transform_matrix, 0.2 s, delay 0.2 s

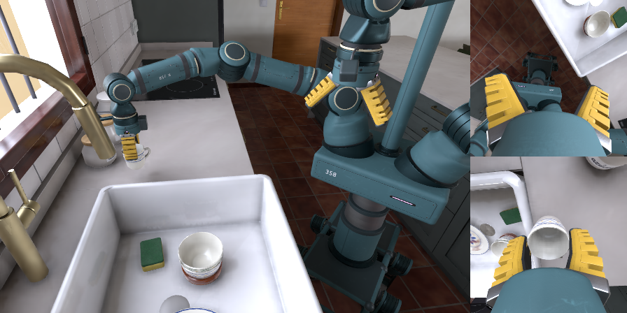R 565 -617 293, 0 0 -100, -64 -76 0, 57. L 462 -51 538, 0 0 -100, 0 -100 0, 87. Camera 963 77 760, -66 -50 -55, -61 79 1
right matrix: 0.765 -0.644 0.002 0.565 -0.645 -0.765 0.003 -0.617 0.000 -0.004 -1.000 0.293; gripper: 0.057
left matrix: 1.000 0.000 0.000 0.462 0.000 -1.000 0.000 -0.051 0.000 0.000 -1.000 0.538; gripper: 0.087

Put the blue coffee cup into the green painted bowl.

right matrix: 0.739 -0.674 -0.002 0.585 -0.674 -0.739 0.006 -0.528 -0.006 -0.003 -1.000 0.295; gripper: 0.047
